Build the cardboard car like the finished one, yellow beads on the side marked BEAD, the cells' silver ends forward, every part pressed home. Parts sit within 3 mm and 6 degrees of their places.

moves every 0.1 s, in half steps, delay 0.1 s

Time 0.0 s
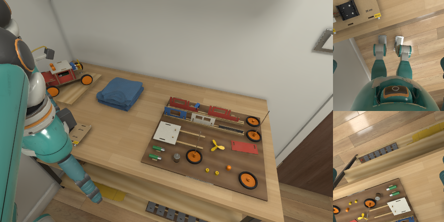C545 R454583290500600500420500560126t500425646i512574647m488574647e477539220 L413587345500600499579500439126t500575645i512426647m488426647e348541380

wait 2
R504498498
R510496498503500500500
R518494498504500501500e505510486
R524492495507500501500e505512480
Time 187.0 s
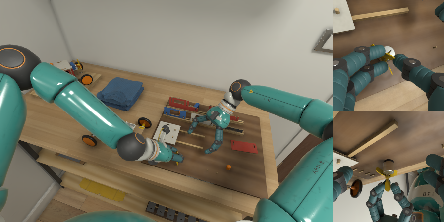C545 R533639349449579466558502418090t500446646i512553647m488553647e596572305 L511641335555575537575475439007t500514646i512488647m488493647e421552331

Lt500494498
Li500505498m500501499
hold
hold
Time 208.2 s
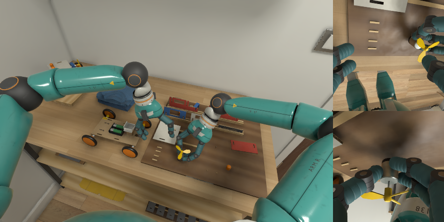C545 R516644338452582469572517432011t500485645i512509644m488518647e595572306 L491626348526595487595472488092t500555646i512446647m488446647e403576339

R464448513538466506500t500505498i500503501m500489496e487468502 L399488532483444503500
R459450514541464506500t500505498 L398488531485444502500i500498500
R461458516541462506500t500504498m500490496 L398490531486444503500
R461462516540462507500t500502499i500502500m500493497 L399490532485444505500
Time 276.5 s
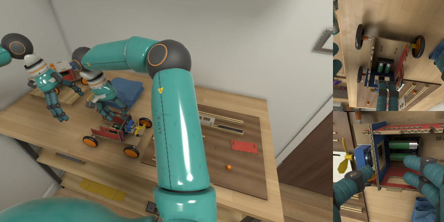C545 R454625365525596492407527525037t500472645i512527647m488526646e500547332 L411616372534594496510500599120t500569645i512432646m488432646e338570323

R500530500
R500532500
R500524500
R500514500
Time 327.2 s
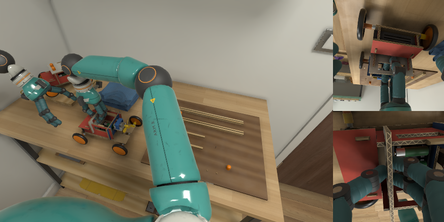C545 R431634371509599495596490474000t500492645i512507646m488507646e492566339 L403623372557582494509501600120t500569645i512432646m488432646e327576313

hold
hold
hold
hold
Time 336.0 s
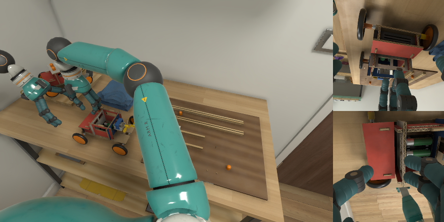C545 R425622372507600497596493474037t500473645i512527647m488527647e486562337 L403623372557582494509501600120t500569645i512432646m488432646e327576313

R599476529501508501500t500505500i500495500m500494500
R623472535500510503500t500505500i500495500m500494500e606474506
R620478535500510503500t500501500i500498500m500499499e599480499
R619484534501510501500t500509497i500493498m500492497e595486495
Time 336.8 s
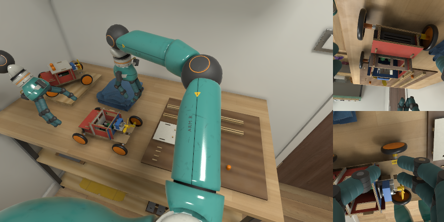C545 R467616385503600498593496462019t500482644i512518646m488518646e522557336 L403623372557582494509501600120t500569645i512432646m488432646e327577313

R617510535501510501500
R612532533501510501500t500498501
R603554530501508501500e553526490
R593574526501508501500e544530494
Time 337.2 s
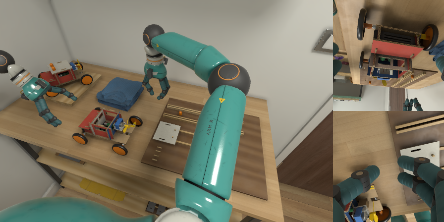C545 R492619392501600499589498455022t500480645i512519647m488519646e537561333 L403623372557582494509501600120t500569645i512432646m488432646e327577313

R584584527501508501500
R582592524500506500500
R573586521500506500500
R546554512
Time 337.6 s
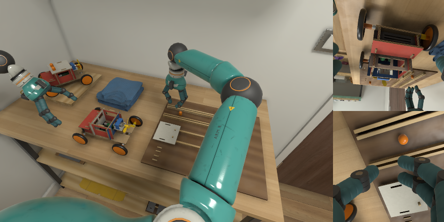C545 R511637398500600499587499451023t500479646i512519647m488519646e546569332 L403623372557582494509501600120t500569645i512432646m488432646e327576313

R514518505
hold
hold
hold
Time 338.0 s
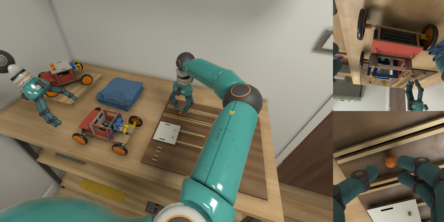C545 R517644399500600499586499449023t500479646i512519647m488519646e548573332 L403623372557582494509501600120t500569645i512432646m488432646e327576313

R500500500
R500510500t500501500i500499500m500499500
R501528499
R501536499
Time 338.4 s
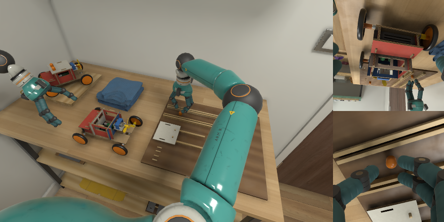C545 R517645400500600499586499449022t500480646i512519647m488519646e548573333 L403623372557582494509501600120t500569645i512432646m488432646e327576313

R501530499
R500518500
R499506499501500501500
hold
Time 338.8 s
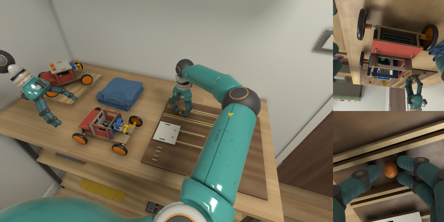C545 R517651399500600499586500449021t500480646i512518647m488518646e548576333 L403623372557582494509501600120t500569645i512432646m488432646e327576313

R500500500
Rt500505500i500495500m500496500
hold
Rt500505500i500495500m500495500
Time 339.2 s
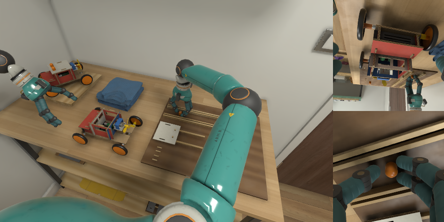C545 R517651399499600500586500449017t500483646i512516647m488517646e548576333 L403623372557582494509501600120t500569645i512432646m488432646e327576313

Rt500505500i500495500m500495500
Ri500496500m500495500
Rt500503499i500498499m500498499
Rt500506497i500496498m500496498
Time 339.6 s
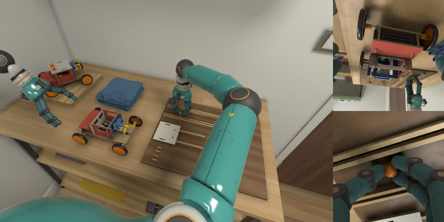C545 R517650399499600500586500449008t500487646i512512647m488512647e548576333 L403623372557582494509501600120t500569645i512432646m488432646e327576313

Rt500510495i500494497m500494497
Rt500509496
Ri500493498m500494498
hold
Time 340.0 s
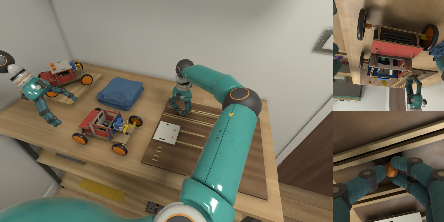C545 R517650399499600500586500449005t500489644i512511646m488511646e548576333 L403623372557582494509501600120t500569645i512432646m488432646e327576313

hold
R500480497i500493497
R500458492
R493444472
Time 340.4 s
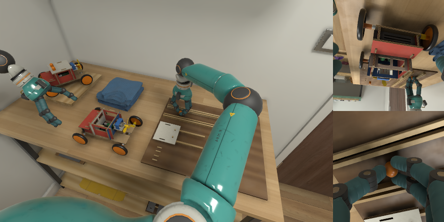C545 R517648399500600499586500449004t500489644i512511646m488511646e548576332 L403623372557582494509501600120t500569645i512432646m488432646e327576313

R485446451
R480456430e534458463
R477470413
R474488405
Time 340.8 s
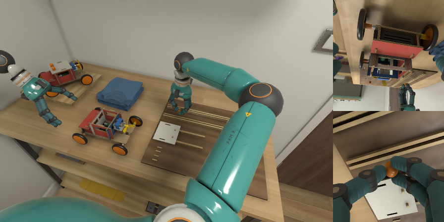C545 R514637387500600500586500449004t500489644i512510646m488511646e554568326 L403623372557582494509501600120t500569645i512432646m488432646e327576313

R474504402
R475526406
R477538419
R487530450
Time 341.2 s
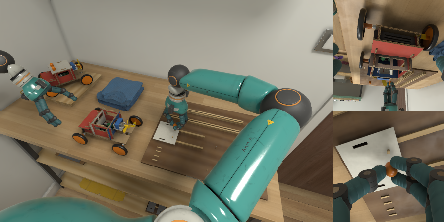C545 R509640366500600500586500449004t500489644i512510646m488511646e563565318 L403623372557582494509501600120t500569645i512432646m488432646e327576313

hold
hold
R500500500
R499502499
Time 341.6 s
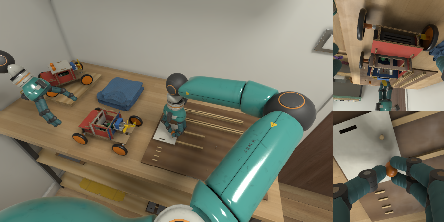C545 R507642362499600500586500449004t500489644i512510646m488511646e565566316 L403623372557582494509501600120t500569645i512432646m488432646e327576313

R499512499497500500500
R499522499
R499522499
R497516500e496500504
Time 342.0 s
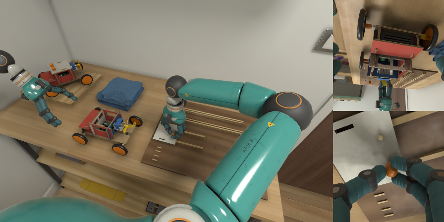C545 R507645361499600498586500449004t500489644i512510646m488511646e564567317 L403623372557582494509501600120t500569645i512432646m488432646e327576313

R499510501e496494502
Re500500500
R500500500
hold
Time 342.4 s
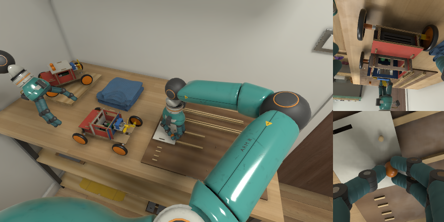C545 R507647361499600498586500449004t500489644i512510646m488511646e564567318 L403623372557582494509501600120t500569645i512432646m488432646e327577313

Rt500505498i500495498m500496498
Rt500502499i500498499m500499499
Rt500499500i500501500m500501500
Rt500498500i500502500m500502500
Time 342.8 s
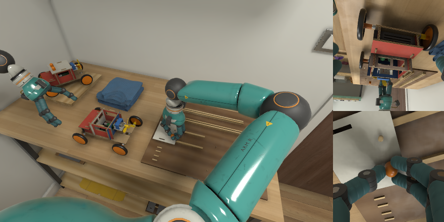C545 R507647361499600498586500449006t500488645i512511646m488511646e564567318 L403623372557582494509501600120t500569645i512432646m488432646e327577313

Rt500497500i500503500m500503500
Rt500496500i500504500m500505500
Rt500493500i500508500m500509501
Rm500506501
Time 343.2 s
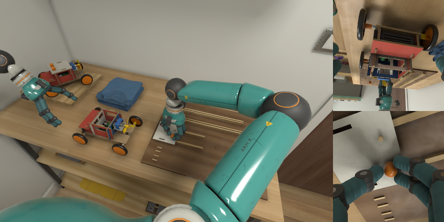C545 R507647361499600498586500449013t500485645i512515646m488515646e564567318 L403623372557582494509501600120t500569645i512432646m488432646e327577313

Rt500495500
hold
R500498500
R500484500
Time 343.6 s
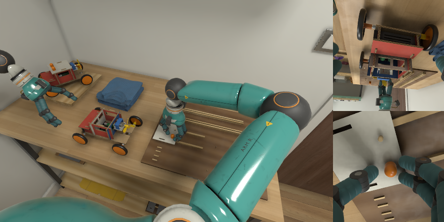C545 R507647361499600498586500449024t500479645i512520646m488520646e564567318 L403623372557582494509501600120t500569645i512432646m488432646e327577313

R501470499501502501500t500495500i500505500m500506500
R512478492508502512500
R525494485514500524500
R533504479518500528500
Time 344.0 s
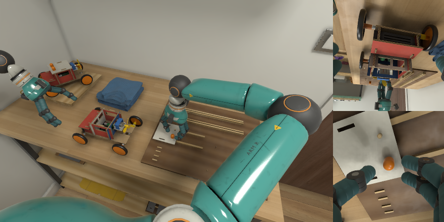C545 R508643361493600502585507449033t500475645i512524646m488525647e567566314 L403623372557582494509501600120t500569645i512432646m488432646e327577313

R532506480519500526500
R519504488513500518500t500500501
hold
hold
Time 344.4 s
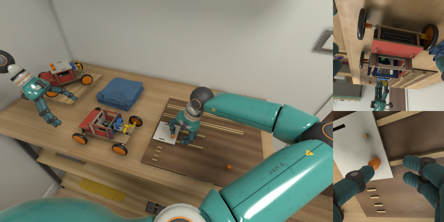C545 R513643357478596513583526451035t500474645i512525646m488526647e578569299 L403623372557582494509501600120t500569645i512432646m488432646e327577313

hold
R500510500
R499522499
R499524499
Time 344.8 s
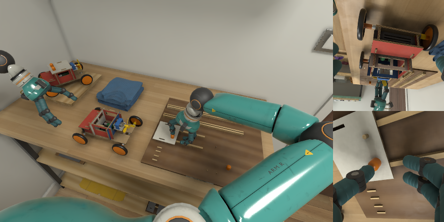C545 R513645357478597513583526450035t500474646i512525646m488526647e578570298 L403623372557582494509501600120t500569645i512432646m488432646e327577313

R499522499
R503528497
R503534497t500499500
R503540497
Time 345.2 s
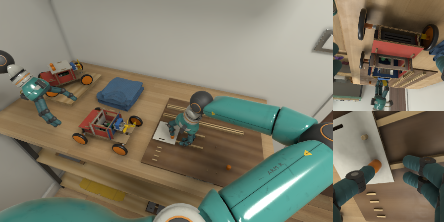C545 R512646358476596515582528451034t500474644i512525646m488526647e578570299 L403623371557582494509501600120t500569645i512432646m488432646e327576313

R504546496t500498502
R504544496
R502502504500500500500t500495504i500502500m500502500 L502502504
Rt500494505
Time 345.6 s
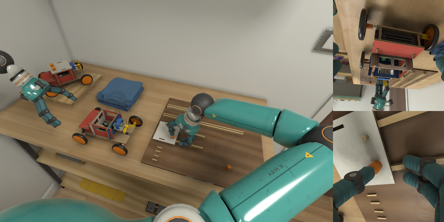C545 R512647358474595517582531452034t500474643i512525646m488526647e579571298 L403623371557582494509501600120t500569645i512432646m488432646e327577313

Ri500502500
Rt500497502
hold
R499508499t500500501i500498500m500498500
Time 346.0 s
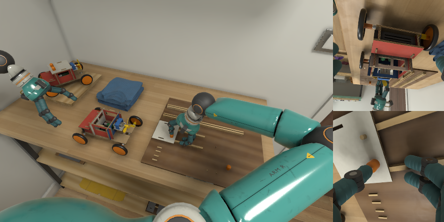C545 R512646359474595518582532452039t500471647i512528646m488528647e579571297 L403623372557582494509501600120t500569645i512432646m488432646e327577313

R498490496493500493500t500501500
R500468492487500491500t500502499
R498468493490500490500
R500482497496500496500
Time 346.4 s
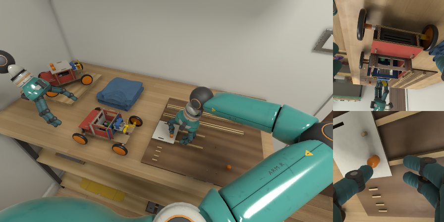C545 R512642357478597513583526450036t500473646i512526646m488526647e578570298 L403623372557582494509501600120t500569645i512432646m488432646e327577313

hold
hold
R544502473497500494500t500503500i500498500m500498500
R589502446494500489500t500505500i500495500m500495500
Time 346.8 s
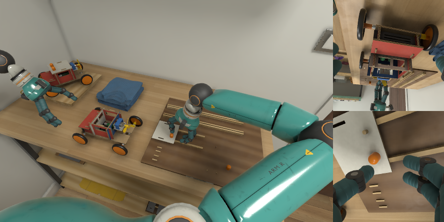C545 R513641357479597511583524450035t500473646i512525646m488526647e578569299 L403623372557582494509501600120t500569645i512432646m488432646e327577313

R608500434491500486500t500505500
R605500434491500486500t500501500i500499500m500499500
R604502435492498485500t500509497i500494498m500493498
R605504437492498485500t500501500i500498500m500498500
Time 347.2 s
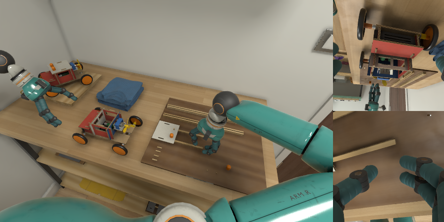C545 R536641343489599506585512449027t500478646i512522646m488522646e585571281 L403623372557582494509501600120t500569645i512432646m488432646e327577313

R604510435490500485500t500508498i500494499m500494499
R595514441491500486500t500497501i500501501m500501501e506514429
R561510464494500492500t500497501
R519504488i500502501
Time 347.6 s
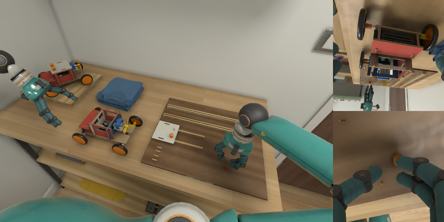C545 R558643330499600500586501449019t500482645i512518646m488518646e587573263 L403623372557582494509501600120t500569645i512432646m488432646e327576313

hold
hold
hold
R500500500
R500510500t500501500i500499500m500499500
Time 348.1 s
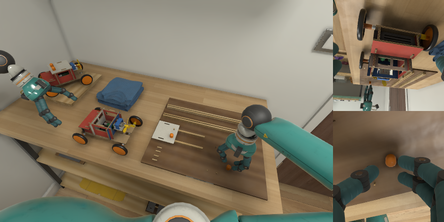C545 R559643329500600500586500449023t500480645i512519647m488519647e587573261 L403623372557582494509501600120t500569645i512432646m488432646e327576313

R500528500
R500536500
R500530500
R500518500
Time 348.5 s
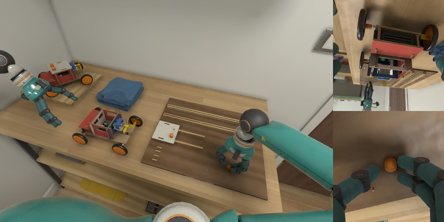C545 R559648329499600500586500449021t500480645i512519647m488518647e587573262 L403623372557582494509501600120t500569645i512432646m488432646e327576313

hold
hold
Rt500504500i500496500m500496500
Rt500505500i500495500m500495500
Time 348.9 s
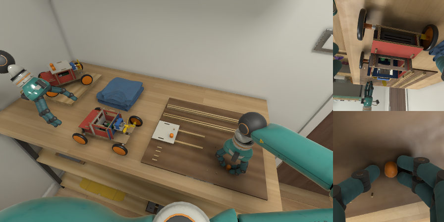C545 R559650329499600500586500449021t500481645i512518647m488518647e587573262 L403623372557582494509501600120t500569645i512432646m488432646e327576313

Rt500505500i500495500m500495500
Rt500505500i500495500m500495500
Rt500501500i500499500m500499500
Rt500504499i500497499m500497499
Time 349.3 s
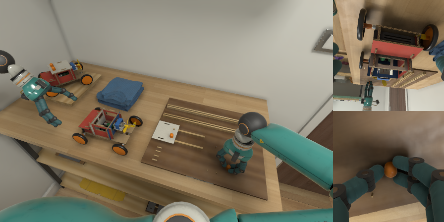C545 R559650329499600500586500449009t500486646i512513647m488512647e587573262 L403623372557582494509501600120t500569645i512432646m488432646e327576313

Rt500508497i500494498m500494498
Rt500509496i500493497m500493497
hold
Rt500508497i500492497m500494498
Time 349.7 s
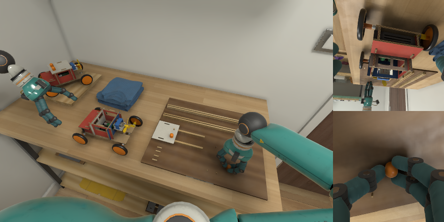C545 R559650329499600500586500449005t500489645i512512646m488510646e587573262 L403623372557582494509501600120t500569645i512432646m488432646e327576313

hold
hold
R493478505m500495498
R482460513
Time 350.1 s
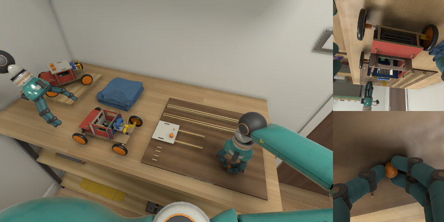C545 R558650329499600500586500449005t500489645i512511646m488510646e587573262 L403623372557582494509501600120t500569645i512432646m488432646e327576313

R455468537
R429486562
R414496575
R411496578
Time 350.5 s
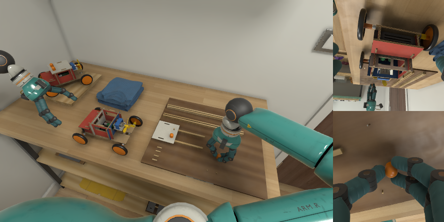C545 R547644339500600500586500449005t500489645i512512646m488510646e586572273 L403623372557582494509501600120t500569645i512432646m488432646e327576313

R409496577
R409494577e453490609
R409496577e443488605
R411494578503502500500e436490599
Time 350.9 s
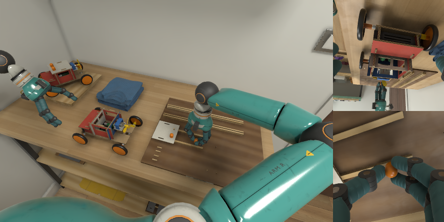C545 R528643356500600499586500449005t500489645i512511646m488510646e578570298 L403623372557582494509501600120t500569645i512432646m488432646e327576313

R409496577e430498593
R416496572e429502582
R448496544e452498548
Re485496513
